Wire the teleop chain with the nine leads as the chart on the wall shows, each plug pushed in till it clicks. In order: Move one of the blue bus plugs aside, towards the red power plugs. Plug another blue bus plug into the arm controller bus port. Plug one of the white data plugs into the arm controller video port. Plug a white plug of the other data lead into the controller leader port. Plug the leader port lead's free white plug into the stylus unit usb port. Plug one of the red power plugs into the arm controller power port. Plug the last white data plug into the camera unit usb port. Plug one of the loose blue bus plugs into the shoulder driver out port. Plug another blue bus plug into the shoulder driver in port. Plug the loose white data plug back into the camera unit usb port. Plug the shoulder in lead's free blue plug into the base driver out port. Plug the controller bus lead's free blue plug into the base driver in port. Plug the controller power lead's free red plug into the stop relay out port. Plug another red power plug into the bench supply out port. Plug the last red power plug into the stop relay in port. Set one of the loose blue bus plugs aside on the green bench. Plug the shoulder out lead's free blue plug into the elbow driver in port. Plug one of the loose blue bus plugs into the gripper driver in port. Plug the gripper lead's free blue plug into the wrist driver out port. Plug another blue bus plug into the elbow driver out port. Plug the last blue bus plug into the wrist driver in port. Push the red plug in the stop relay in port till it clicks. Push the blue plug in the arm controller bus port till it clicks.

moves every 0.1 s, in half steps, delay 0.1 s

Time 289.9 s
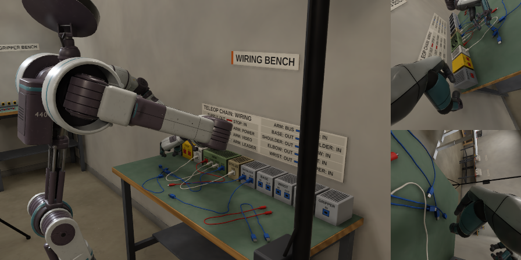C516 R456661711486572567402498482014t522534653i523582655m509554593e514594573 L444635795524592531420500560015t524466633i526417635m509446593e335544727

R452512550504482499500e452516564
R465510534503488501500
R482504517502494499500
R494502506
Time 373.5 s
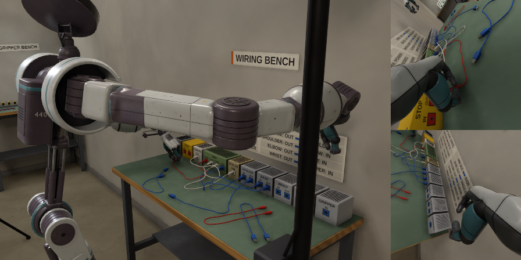C516 R619609563520598500503500600014t524534633i526583636m509555593e522558471 L467681738524596518435502576000t524457634i527430635m509444578e338605713

hold
hold
hold
L500506500
L500510500
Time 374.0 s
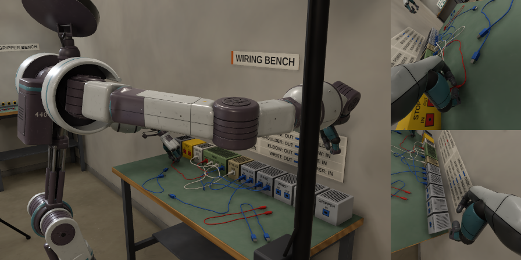C516 R619610563520598500503500600014t524534633i526583636m509555593e522558471 L466682738524596517435502576000t524457634i527430635m509444578e338606713

L500514500501500502500
L500512500
L500508500
hold
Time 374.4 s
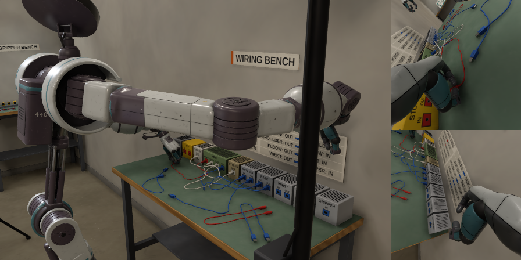C516 R619610564520598500503500600014t524534633i526583636m509555593e522558471 L466684738523596518435502576000t524457634i527430635m509444578e338606713

hold
hold
hold
hold
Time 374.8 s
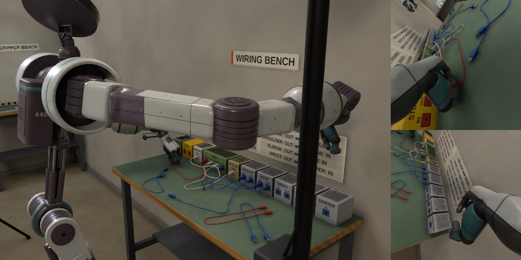C516 R619610563520598500503500600014t524534633i526583636m509555593e522558471 L466685738523596518435502576000t524457634i527430635m509444578e338607712

hold
Lt500497499i500503499
Lt500499500i500501500
Lt500501500i500499500
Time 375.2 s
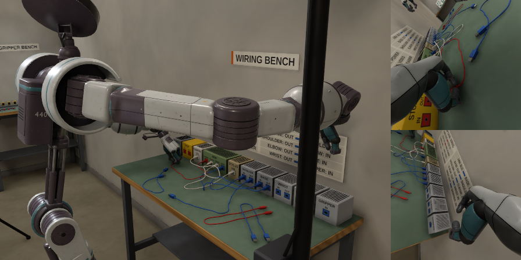C516 R619610563520598500503500600014t524534633i526583636m509555593e522558471 L466685738523596518435502576000t524457634i527430635m509444578e338607712

hold
Lt500502500i500498500
Li500498500
Lt500505500i499495500m500500501
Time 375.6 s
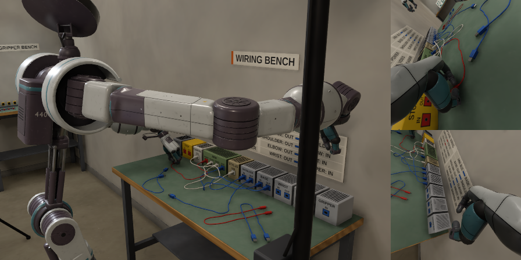C516 R619610564520598500503500600014t524534633i526583636m509555593e522558471 L466685738523596518435502576002t524459634i527428635m509444578e338607712

Lt500507500i499491500m500501507
Lt500507500i499491500
Lt500504499m500500507
Lm500500507
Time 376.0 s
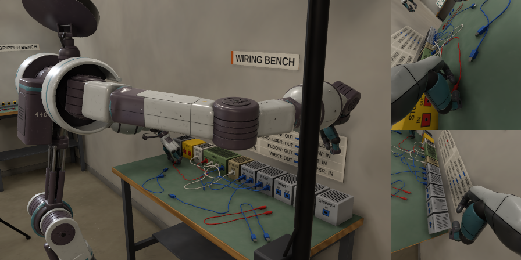C516 R619610563520598500503500600014t524534633i526583636m509555593e522558471 L466685738523596518435502576013t524466634i526419635m509445584e338607712

Lm500500507
Lm500501505
hold
hold
Lm500500501
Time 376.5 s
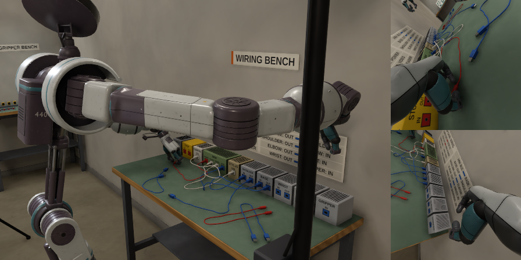C516 R619610563520598500503500600014t524534633i526583636m509555593e522558471 L466685738523596518435502576014t524466633i526418635m509446592e338607712

L500488500
L499468498
L500446500
L500434500500498500500
L499438498
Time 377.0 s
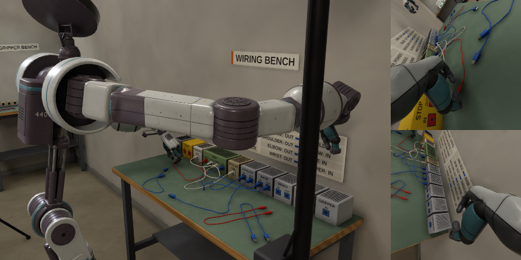C516 R619610564520598500503500600014t524534633i526583636m509555593e522557471 L466679738523596518435501576014t524466633i526418635m509446593e337604714

L499450498
L500468500
L501484502
hold
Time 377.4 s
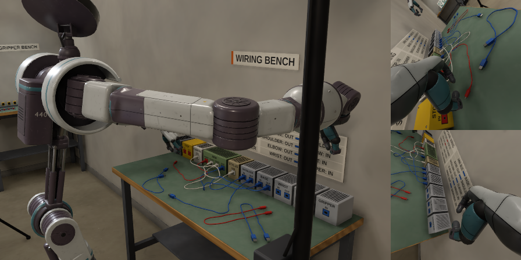C516 R619610563520598500503500600014t524534633i526583636m509555593e522558471 L466668738523596519434501575014t524466633i526418635m509446593e335600716

hold
hold
L499500498500492500500
L499500498500482500500
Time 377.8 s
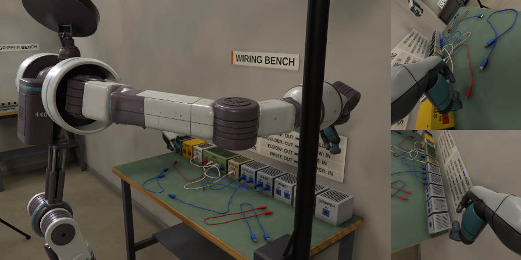C516 R619610564520598500503500600014t524534633i526583636m509555593e522558471 L466668738523596518434502575014t524466633i526418635m509446593e335600716

L499500498500472500500
L497498499499464498500
L497498499501458497500
L497500499502454499500
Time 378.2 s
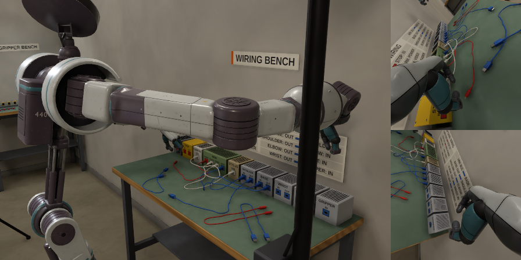C516 R619610563520598500503500600014t524534633i526583636m509555593e522558471 L466668738519596522422502562014t524466633i526418635m509446593e331598716

L497500499500458500500
L499500498500464500500
L499500498502474499500
L499500498502484499500
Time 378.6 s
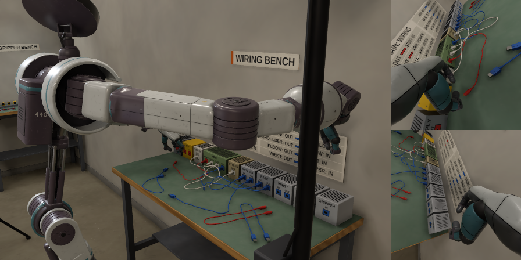C516 R619610563520598500503500600014t524534633i526583636m509555593e522558471 L465668738512596526407502537014t524466633i526418635m509446593e326597715

L500498500501492497500
hold
hold
hold
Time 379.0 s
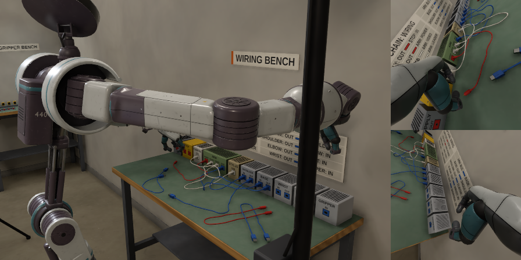C516 R619610563520598500503500600014t524534633i526583636m509555593e522558471 L465667738511595528404503529014t524466633i526418635m509446593e325597715

hold
L501522502501500502500
L502540503
L501554502499498503500
L502548503
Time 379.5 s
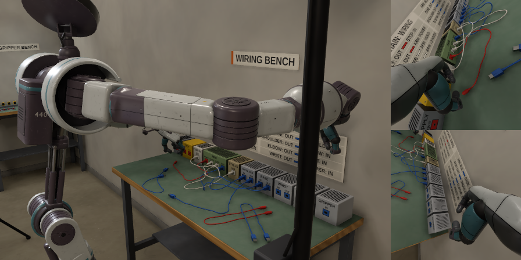C516 R619610563520598500503500600014t524534633i526583636m509555593e522558471 L465671738510595528404502529014t524466633i526418635m509446593e326599714

L501542502500500500500
L501532502
L500520500
hold
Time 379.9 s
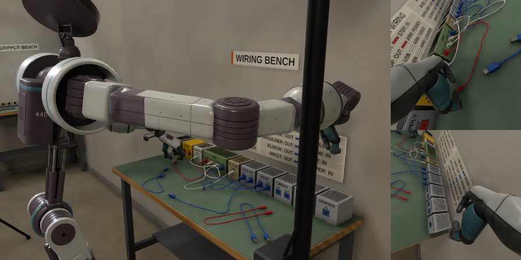C516 R619610564520598500503500600014t524534633i526583636m509555593e522558471 L465680739510596527404501529014t524466633i526418635m509446593e328603713

hold
hold
L500502500t500497500i500503500
L502510499t500498500i500502500m500500499
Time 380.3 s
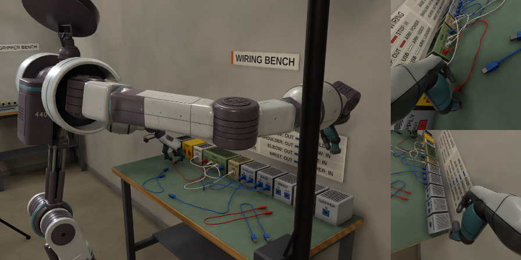C516 R619610563520598500503500600014t524534633i526583636m509555593e522557471 L465681739510596528404501529014t524466633i526418635m509446593e328603713

L502514499t500499500i500501500m499500500
L500514500t500501500i500501500
L501512502t500499499i500503499m500500499
L500514500t501500500i500501500m501500500
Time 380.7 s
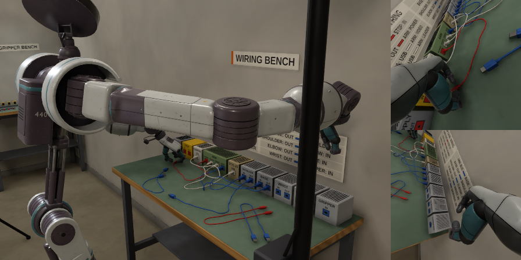C516 R619610564520598500503500600014t524534633i526583636m509555593e522558471 L465684739510596528404501529012t524465633i526420635m508446593e329604712

L500514500i500501500
L498510501t500497499i500503499m500500499
L500508500t500499501i500499501m499500500
hold
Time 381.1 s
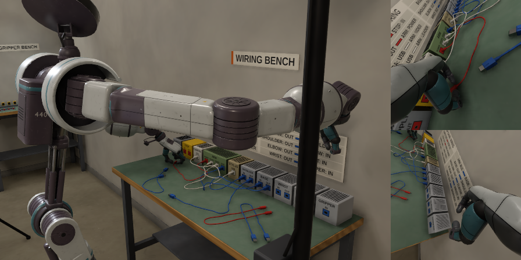C516 R619609563520598500503500600014t524534633i526583636m509555593e522557471 L466686739510596528404502529009t524463632i526422634m509446592e329605712

L499506498500500500500m500500501
Li499497502
Li499497502
L500506500i499496502
hold
Lt500497500i500502501
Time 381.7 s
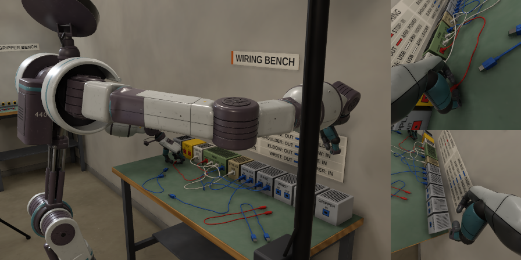C516 R619610563520598500503500600014t524534633i526583636m509555593e522558471 L466686739510596528404502529008t524462633i526422634m509446593e329605712

L500504500t500496500i500504501
Lt500496500
Lt500496500i501504500
Li501504500
Lt500497500i501504501
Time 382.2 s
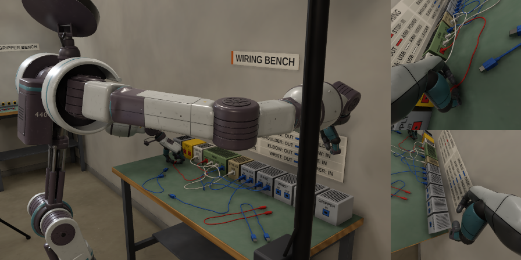C516 R619610563520598500503500600014t524534633i526583636m509555593e522558471 L466685739510596528404502529002t524458633i527425635m509446593e329605712

Lt500497500i500504501
Lt500500499i500501500
Lt500496497i500503497m500500497
Lt501493496i501506496m500501496
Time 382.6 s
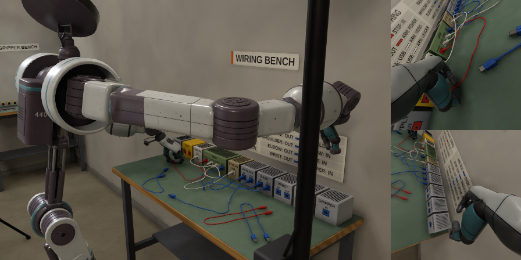C516 R619610563520598500503500600014t524534633i526583636m509555593e522558471 L466685739510596528404502529000t524456634i527428635m509446593e329605712

L497502499t501492496i501507497
L497496499t501492497i501508497m500500496
L498488501m500500496
L500480500t501495498i501505498m500500496
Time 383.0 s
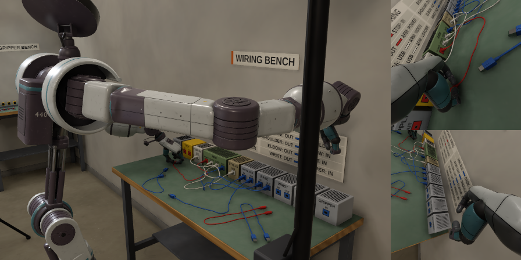C516 R619610564520598500503500600014t524534633i526583636m509555593e522558471 L465685739510596528404502529000t524456632i527428634m509447588e329605712

L500474500t501497499i501503499m500500496
L500474500m500500496
L500474500m500500496
L500480500i500504499m500499497
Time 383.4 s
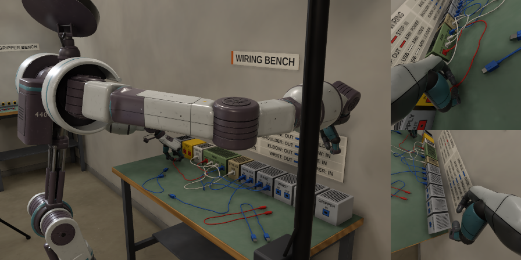C516 R619609563520598500503500600014t524534633i526583636m509555593e522557471 L465681739510596528404502529000t524456633i527428635m509446583e328603712

L500488500
hold
Lt501496499i501504498m500499498
hold
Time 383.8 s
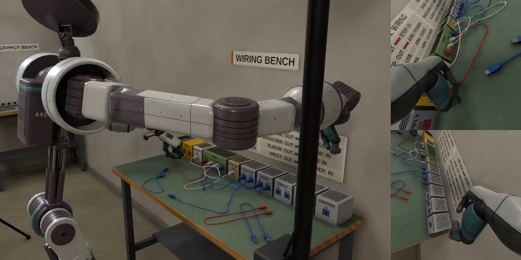C516 R619609563520598500503500600014t524534633i526583636m509555593e522557471 L465678739510596528404502529000t524456633i527429635m509445580e327602713

hold
L508486494500504500500t501495498i501505498
L518472488500510500500i501505497
L529462478500524500500t501493497i501506497
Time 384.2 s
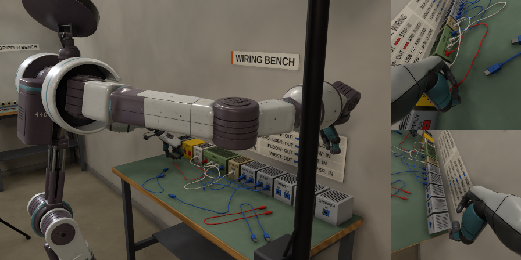C516 R619610564520598500503500600014t524534633i526583636m509555593e522558471 L466677739510596528404502530000t524456633i527429635m509445578e328602713

L531466471500536500500t501494498
L534470468500548500500
L534476468498554501500t501492497i501507496
L535484474498552501500t501491496i501509495
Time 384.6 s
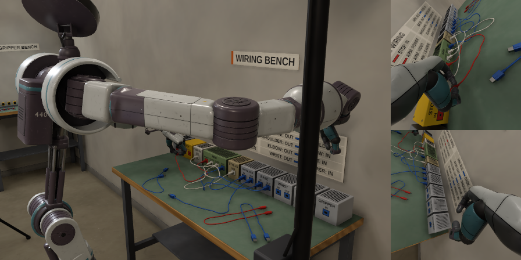C516 R619610563520598500503500600014t524534633i526583636m509555593e522557471 L472670733517595525414501551000t524456633i527429635m509445578e333601715

L538490484497544499500t501490495
L534500496498528501500t501489495i502511494
L527504508500514500500t502487494i503512493
L516506509
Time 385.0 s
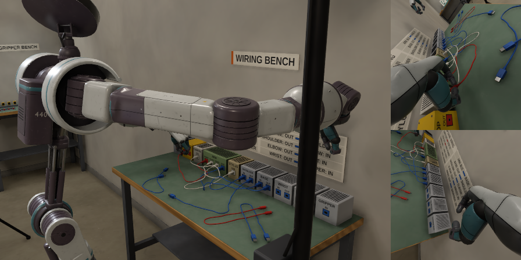C516 R619610564520598500503500600014t524534633i526583636m509555593e522558471 L480667729523595518433502574000t524456633i527429635m509445578e345603715

L505502504500502500500t501491496i501509495
Lt501495498i500506497m500499500
hold
hold
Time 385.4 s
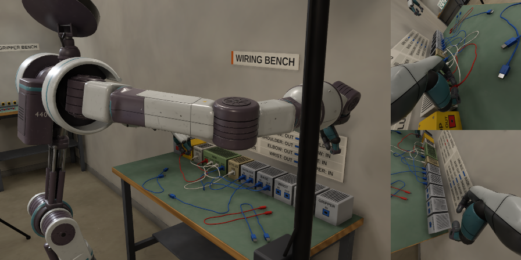C516 R619609564520598500503500600014t524534633i526583636m509555593e522557471 L482668730524595518435502576000t524455633i527429636m509444578e348604714

hold
L494502516t501494497i500507496
L488504535t501493496i501508495
L482506551
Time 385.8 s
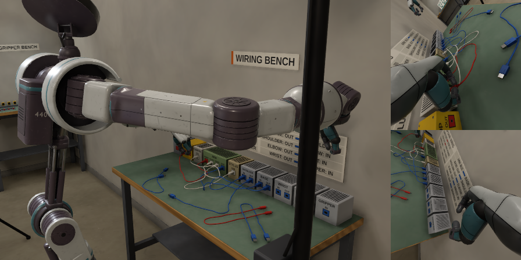C516 R619610563520598500503500600014t524534633i526583636m509555593e522558471 L481668731524595518435502576000t524455633i527429636m509444578e348604714

L480508557498498501500
L482512558
L487518552
L499528537501500502500
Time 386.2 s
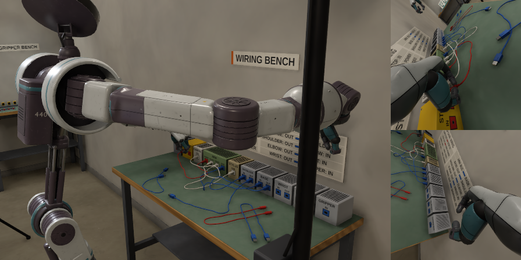C516 R619609564520598500503500600014t524534633i526583636m509555593e522557471 L477670742523596517434502576000t524456633i527429635m509444578e348603715

L508532523t502491496i502509495
L513528513
L514520510
L509510506t501492497
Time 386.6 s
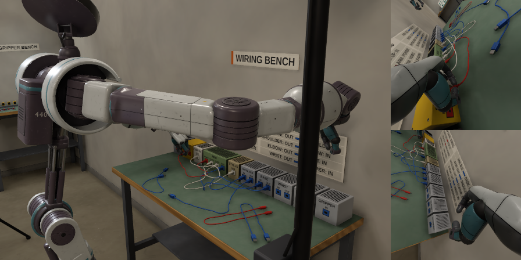C516 R619610563520598500503500600014t524534633i526583636m509555593e522558471 L478676748523596517435502576000t524455633i528429635m509444578e353605714

hold
hold
hold
Lt502491496
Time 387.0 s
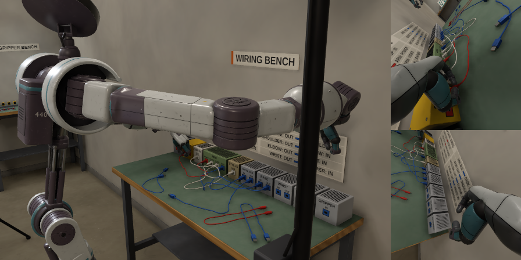C516 R619610564520598500503500600014t524534633i526583636m509555593e522557471 L479677749523596517434502576000t524455633i528429635m509444578e354606714

L504498502t502490496i501510494
L507496503i501511494
L509496503
L508500504
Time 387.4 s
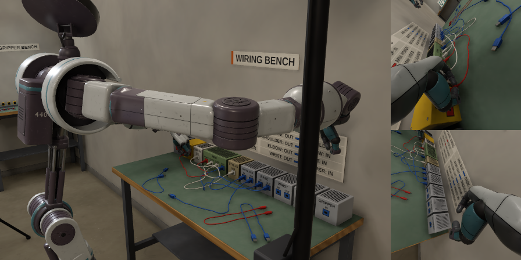C516 R619610564520598500503500600014t524534633i526583636m509555593e522558471 L480677749523596518434502576000t524455633i527429635m509444578e355606714

L506502506
L505500504
L504500502
Lt501487494i502513493
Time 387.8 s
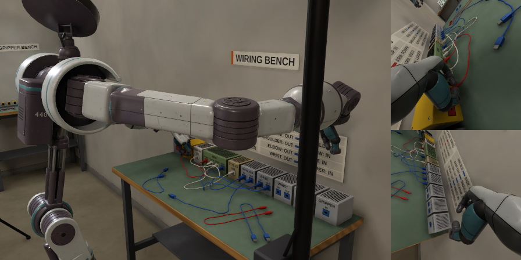C516 R619610563520598500503500600014t524534633i526583636m509555593e522558471 L481677750523596517435502576000t525456634i527429635m509444578e357606713

Lt501485492i503515491
Lt502483491i504517490
Lt502480489i504519488
L500500500t503478487i505521486
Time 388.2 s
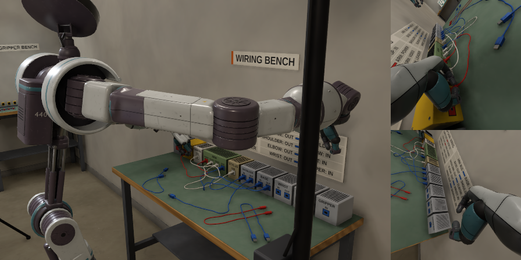C516 R619609563520598500503500600014t524534633i526583636m509555593e522558471 L481677750523596518435502576000t525456634i527429635m509444578e357606713

L498500497t502478487
L497500495498500501500
L498502494t502481490i504518488
L502500499t501485492i503515491m500500498
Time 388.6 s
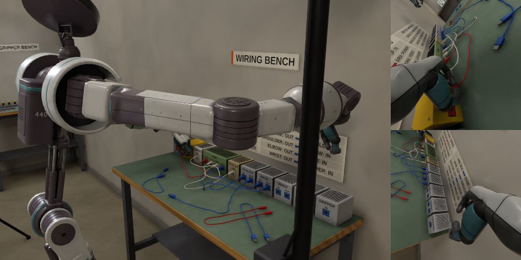C516 R619610564520598500503500600014t524534633i526583636m509555593e522558471 L481677749522596517434502576000t525455634i527429635m509444578e356606714

L506500501t500489495i502511494
L508500504t500490495m500500499
L508500504m500500501
L505500504t501489495i503512493
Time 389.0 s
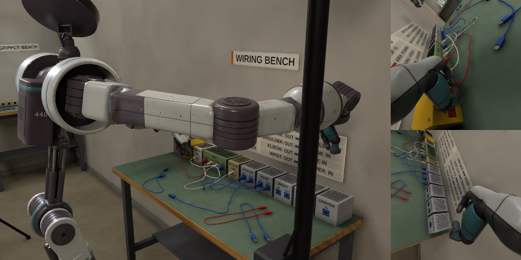C516 R619610563520598500503500600014t524534633i526583636m509555593e522558471 L481677749522596517435502576000t525455634i527429635m509444576e357606713

hold
Lt501486493i503514491m500500501
Lt501484492i502515490
Lt501482490i501517489
